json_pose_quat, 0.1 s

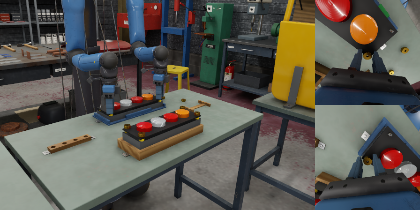R 354 -285 65, 0 0 -100, -59 81 0, 32. L 418 16 66, 1 0 -100, -33 94 0, 32. Base. Camera 1170 -1112 525, -52 77 -35, 82 57 3
{"right": {"position": [0.354, -0.285, 0.065], "rotation": [0.001, -0.310, 0.951, -0.001], "gripper": 0.032}, "left": {"position": [0.418, 0.016, 0.066], "rotation": [0.004, -0.166, 0.986, 0.001], "gripper": 0.032}, "base": [0.000, 0.000, 0.000]}

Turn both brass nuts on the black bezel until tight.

{"right": {"position": [0.354, -0.284, 0.065], "rotation": [-0.003, -0.525, 0.851, -0.002]}, "left": {"rotation": [0.002, -0.394, 0.919, 0.001]}}
